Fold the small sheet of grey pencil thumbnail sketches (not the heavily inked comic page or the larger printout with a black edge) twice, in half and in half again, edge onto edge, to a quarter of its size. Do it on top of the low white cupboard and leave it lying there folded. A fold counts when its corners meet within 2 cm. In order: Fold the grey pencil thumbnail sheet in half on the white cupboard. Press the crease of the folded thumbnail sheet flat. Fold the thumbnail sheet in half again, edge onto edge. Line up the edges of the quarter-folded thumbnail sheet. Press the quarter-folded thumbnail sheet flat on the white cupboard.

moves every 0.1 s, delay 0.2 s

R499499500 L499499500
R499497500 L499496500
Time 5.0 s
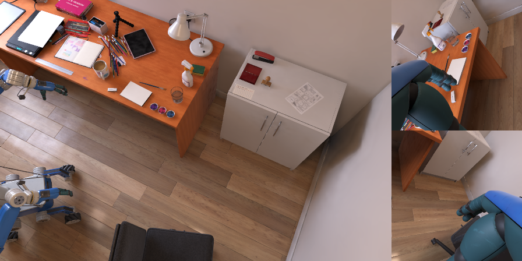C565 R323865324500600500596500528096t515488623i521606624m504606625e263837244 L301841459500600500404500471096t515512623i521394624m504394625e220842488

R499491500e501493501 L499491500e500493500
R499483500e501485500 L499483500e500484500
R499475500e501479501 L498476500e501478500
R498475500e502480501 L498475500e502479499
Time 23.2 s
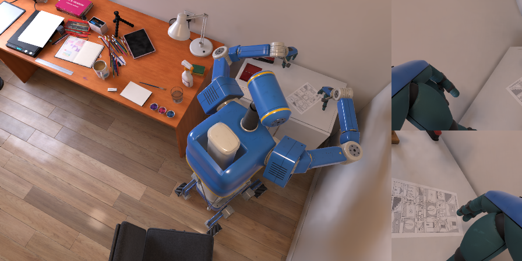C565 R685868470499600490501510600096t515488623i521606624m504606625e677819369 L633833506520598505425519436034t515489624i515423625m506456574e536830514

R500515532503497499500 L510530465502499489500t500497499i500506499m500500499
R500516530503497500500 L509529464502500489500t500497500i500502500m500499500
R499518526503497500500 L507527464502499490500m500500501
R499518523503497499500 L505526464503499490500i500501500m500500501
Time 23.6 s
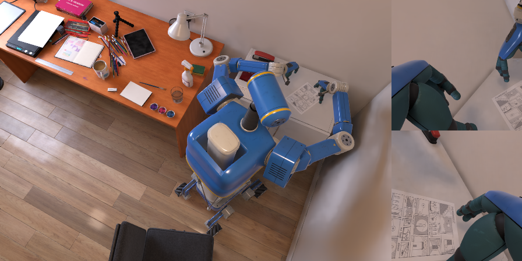C565 R685875485499600493497507600096t515488623i521606624m504606625e672823383 L639846492534593509430532436026t515483624i515428625m506456574e537843508

R499521518503497499500 L503525464503499489500t500495499i500506499m500500498
R500521514503496499500 L502525464503499489500t500499500i500499500m500500499
R500522509503496500500 L501523464502499489500e498527479
R500521505503497500500 L499522465502499489500m500500501e497524479
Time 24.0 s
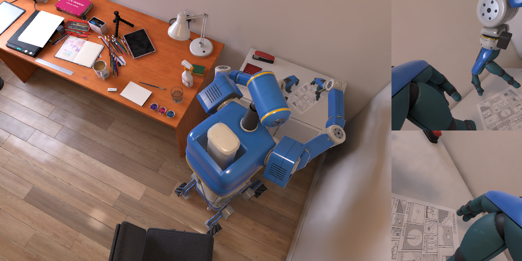C565 R685884493500600497492503600096t515488623i521606624m504606625e666827392 L642857478548587514437545437021t515479624i515430625m506456573e538856500

R499518501 L498522465503499489500
R499514499 L497521466503499489500
R500509499 L496520467503499490500
R499507499 L495519468502499490500
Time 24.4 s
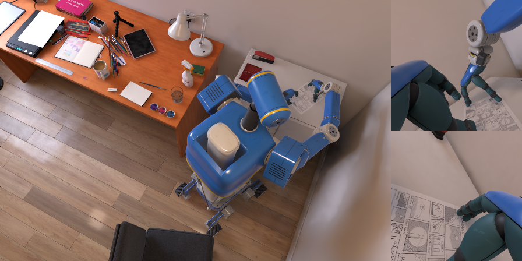C565 R685892495500600499489500599096t515488623i521606624m504606625e662831395 L642866464560578518445556438025t515481624i515426625m506456574e537866490

R499503499 L495519469502499489500
L494520471502499489500e492515480
L493520473503499489500e493512482
L493520474503499489500
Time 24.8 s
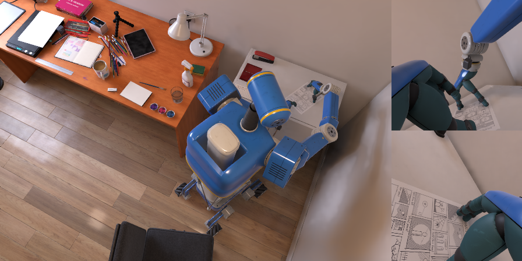C565 R685894495500600500489500599096t515488623i521606624m504607625e662832396 L641874451570568521455566439025t515481624i515426625m506456574e534874480

L492521476503499489500
L492522477502500490500
R499501498499500500500 L492523481502500492500
L493523484501500494500
